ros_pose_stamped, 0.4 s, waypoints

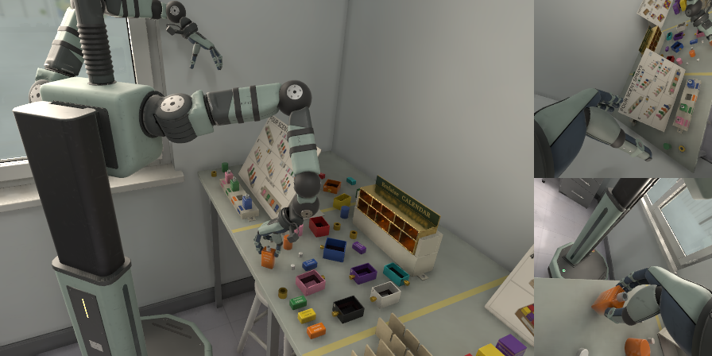R 96 -458 52, -1 -1 -100, 6 100 -1, 33, tips 13 16 105, 20 61 106, 6 61 106, -8 34 55. L 491 -58 474, -1 0 -100, -30 95 0, 81, tips 13 10 103, 18 -89 104, 3 -89 105, -11 -90 102. Base. Camera -671 -727 708, 84 30 -46, 35 -94 2
right_pose: {position: {x: 0.0962, y: -0.4581, z: 0.0521}, orientation: {x: -0.029, y: -1.000, z: 0.004, w: 0.004}}
right_gripper: {position: 0.0330}
right_thumb: {thumb_x: 0.0127, thumb_y: 0.0155, thumb_z: 0.1048}
right_index: {index_x: 0.0201, index_y: 0.0610, index_z: 0.1057}
right_middle: {middle_x: 0.0057, middle_y: 0.0612, middle_z: 0.1057}
right_ring: {ring_x: -0.0084, ring_y: 0.0339, ring_z: 0.0551}
left_pose: {position: {x: 0.4911, y: -0.0581, z: 0.4744}, orientation: {x: 0.151, y: -0.988, z: 0.000, w: 0.005}}
left_gripper: {position: 0.0806}
left_thumb: {thumb_x: 0.0126, thumb_y: 0.0103, thumb_z: 0.1033}
left_index: {index_x: 0.0177, index_y: -0.0890, index_z: 0.1043}
left_middle: {middle_x: 0.0034, middle_y: -0.0895, middle_z: 0.1053}
left_ring: {ring_x: -0.0106, ring_y: -0.0901, ring_z: 0.1021}
base: {forward: 0.0000, left: 0.0000, turn_left: 0.000}

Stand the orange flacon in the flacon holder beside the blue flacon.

right_pose: {position: {x: 0.0977, y: -0.4574, z: 0.0937}, orientation: {x: -0.029, y: -1.000, z: 0.004, w: 0.004}}
right_gripper: {position: 0.0148}
right_thumb: {thumb_x: 0.0151, thumb_y: 0.0457, thumb_z: 0.0944}
right_index: {index_x: 0.0182, index_y: 0.0452, index_z: 0.1013}
right_middle: {middle_x: 0.0046, middle_y: 0.0471, middle_z: 0.1001}
right_ring: {ring_x: -0.0084, ring_y: 0.0339, ring_z: 0.0517}
left_pose: {position: {x: 0.4913, y: -0.0581, z: 0.4744}, orientation: {x: 0.151, y: -0.988, z: 0.000, w: 0.005}}
base: {forward: 0.0002, left: 0.0001, turn_left: 0.000}
